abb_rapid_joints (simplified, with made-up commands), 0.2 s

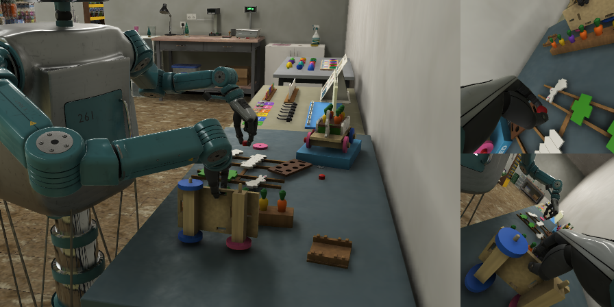R joints 70 19 -74 80 106 -62 -56, 438 41 975, -8 19 -98, -25 95 21, 5, tips 17 41 122, 23 62 126, 6 59 125. L joints -40 50 48 123 75 -64 -17, 311 463 967, 1 0 -100, -96 28 -1, 6, tips 16 -32 124, 16 -61 125, 7 -45 62. Torso joints 362. Base. Camera 909 -825 1403, -43 85 -32, 89 45 0
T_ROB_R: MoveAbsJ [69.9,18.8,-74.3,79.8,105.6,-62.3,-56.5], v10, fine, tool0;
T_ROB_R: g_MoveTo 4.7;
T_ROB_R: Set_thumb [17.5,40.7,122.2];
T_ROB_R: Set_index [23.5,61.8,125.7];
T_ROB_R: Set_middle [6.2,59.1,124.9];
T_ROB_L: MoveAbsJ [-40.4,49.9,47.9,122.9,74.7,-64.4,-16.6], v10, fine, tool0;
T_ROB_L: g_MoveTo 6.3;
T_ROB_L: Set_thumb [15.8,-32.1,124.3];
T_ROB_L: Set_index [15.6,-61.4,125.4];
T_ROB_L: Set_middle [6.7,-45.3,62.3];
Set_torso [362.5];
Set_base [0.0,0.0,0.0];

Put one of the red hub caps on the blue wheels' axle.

T_ROB_R: MoveAbsJ [69.9,18.8,-74.3,79.7,105.7,-62.3,-56.6], v10, fine, tool0;
T_ROB_R: g_MoveTo 0.0;
T_ROB_R: Set_thumb [17.8,47.6,119.7];
T_ROB_R: Set_index [22.8,56.6,124.3];
T_ROB_R: Set_middle [6.0,56.1,123.8];
T_ROB_L: MoveAbsJ [-38.3,53.2,42.9,129.4,74.2,-64.5,-13.1], v300, fine, tool0;
T_ROB_L: g_MoveTo 0.0;
T_ROB_L: Set_thumb [17.2,-43.2,121.2];
T_ROB_L: Set_index [17.3,-49.8,121.9];
T_ROB_L: Set_middle [6.7,-45.4,63.1];
